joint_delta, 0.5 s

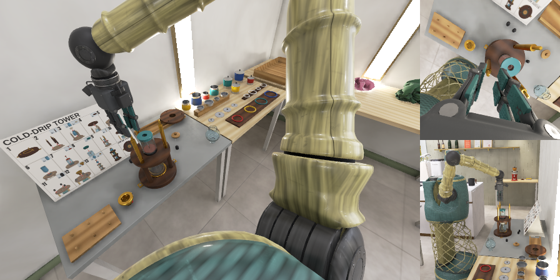R joints 149 31 43 117 -48 -66 34, 607 -114 336, 1 0 -100, 37 -93 0, 25. Torso joints 575. Camera 113 -53 669, 56 -47 -68, -64 -77 0

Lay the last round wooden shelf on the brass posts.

R492536477441461501439509
